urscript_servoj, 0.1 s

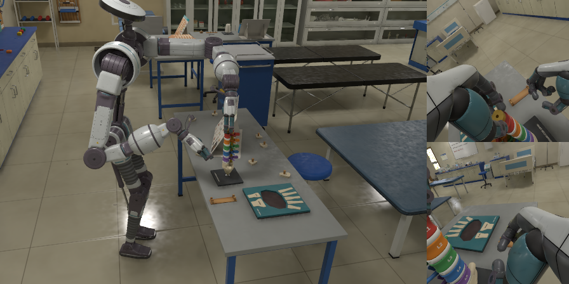R joints -8 20 -5 134 -18 -72 102, 517 -300 176, 66 25 -71, 35 -94 -1, 7, tips 24 39 134, 27 78 136, 9 54 92. L joints 98 15 -99 93 91 -44 -2, 599 -238 313, 0 1 -100, -17 99 1, 17, tips 23 -39 153, 34 -76 154, 8 -76 155. Torso joints 562. Base. Camera 607 -2115 1210, -4 89 -46, 100 6 3
servoj([-0.1396, 0.3515, -0.0807, 2.3369, -0.3162, -1.2639, 1.7812]) # right
rq_move(240) # right
set_thumb([0.024, 0.039, 0.134]) # right
set_index([0.027, 0.078, 0.136]) # right
set_middle([0.009, 0.054, 0.092]) # right
servoj([1.7173, 0.2558, -1.7345, 1.6303, 1.5841, -0.7675, -0.0366]) # left
rq_move(219) # left
set_thumb([0.023, -0.039, 0.153]) # left
set_index([0.034, -0.076, 0.154]) # left
set_middle([0.008, -0.076, 0.155]) # left
set_torso([0.562])
set_base([0.000, 0.000, 0.0000])

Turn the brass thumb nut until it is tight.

rq_move(239) # right
set_thumb([0.025, 0.039, 0.134]) # right
servoj([1.5973, 0.2347, -1.5734, 1.5201, 1.7554, -0.9501, -0.5006]) # left
rq_move(251) # left
set_thumb([0.020, -0.051, 0.150]) # left
set_index([0.033, -0.070, 0.153]) # left
set_middle([0.009, -0.070, 0.152]) # left
set_base([0.000, 0.000, 0.0001])
